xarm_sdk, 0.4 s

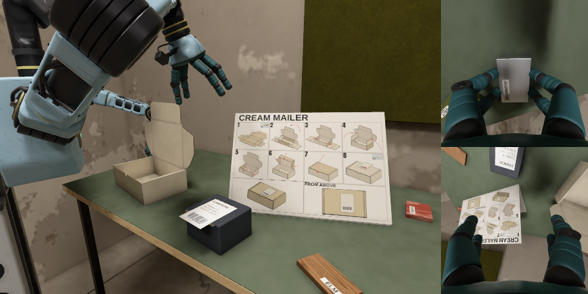R 392 -237 343, 38 0 -93, -39 91 -16, 112, tips 19 -66 131, 19 66 131, -19 66 131, -19 -66 131. L 464 358 14, 0 0 -100, -99 17 0, 44, tips 19 29 130, 19 -31 130, -19 -30 131, -19 30 131. Base. Camera 74 -805 374, 52 81 -26, 83 -55 -4
right.set_servo_cartesian([392.2, -237.2, 343.0, -170.3, 20.0, -153.3])
right.set_gripper_position(850)
right.move_thumb(18.6, -66.4, 131.1)
right.move_index(18.6, 66.3, 131.4)
right.move_middle(-18.6, 66.4, 131.2)
right.move_ring(-18.6, -66.4, 131.0)
left.set_servo_cartesian([464.5, 357.6, 14.1, 179.9, 0.2, -99.9])
left.set_gripper_position(337)
left.move_thumb(18.5, 29.4, 130.2)
left.move_index(18.6, -31.1, 130.5)
left.move_middle(-18.6, -30.0, 130.5)
left.move_ring(-18.6, 30.5, 130.7)
base.move(0.0, 0.0, 0.0)

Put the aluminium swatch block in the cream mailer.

right.set_servo_cartesian([392.8, -236.8, 342.9, -170.3, 19.9, -153.3])
right.move_thumb(18.6, -66.3, 130.9)
right.move_index(18.6, 66.2, 131.4)
right.move_middle(-18.6, 66.3, 131.3)
right.move_ring(-18.6, -66.4, 131.3)
left.set_servo_cartesian([464.7, 357.8, 57.2, 179.8, 0.1, -101.9])
left.set_gripper_position(223)
left.move_thumb(18.5, 15.8, 126.8)
left.move_index(18.6, -7.0, 123.8)
left.move_middle(-18.6, -6.9, 123.9)
left.move_ring(-18.6, 6.9, 124.1)
base.move(-0.2, 0.1, 0.0)
